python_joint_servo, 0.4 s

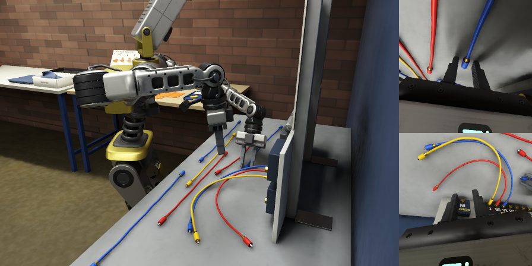R joints 45 108 -36 121 103 -84 20, 312 -430 207, 14 0 -99, 0 100 0, 28. L joints 71 -6 -87 58 96 -65 -55, 428 -172 17, -20 -46 -87, 92 -39 0, 29. Torso joints 426. Base. Camera 264 -1227 569, -1 93 -37, 100 1 -1
right.servo_j([0.779, 1.881, -0.626, 2.113, 1.800, -1.472, 0.347])
right.gripper.move(0.028)
left.servo_j([1.235, -0.100, -1.520, 1.014, 1.669, -1.140, -0.963])
left.gripper.move(0.029)
torso.move(0.426)
base.move(0.000, 0.000, 0.000)

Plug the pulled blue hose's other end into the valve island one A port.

left.servo_j([1.232, -0.099, -1.521, 1.016, 1.667, -1.137, -0.963])
left.gripper.move(0.000)
